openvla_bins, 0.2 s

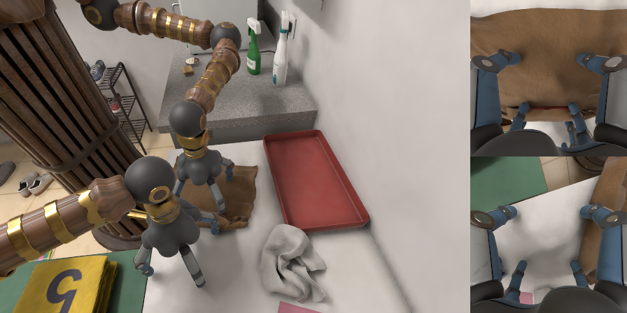R -135 242 567, 3 72 70, 83 -41 38, 164, tips 0 -92 179, 92 -1 179, 0 92 179, -92 0 179. L -91 107 694, 5 67 74, 82 -45 35, 149, tips 0 84 179, 84 0 179, 0 -85 179, -84 0 179. Base. Camera 1419, -5 -68 -74

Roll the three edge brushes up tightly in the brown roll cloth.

128 125 127 128 128 128 215 128 128 128 128 128 128 128 128 128 128 128 128 128 128 128 128 128 128 196 128 128 128 128 128 128 128 128 128 128 128 128 128 128 128
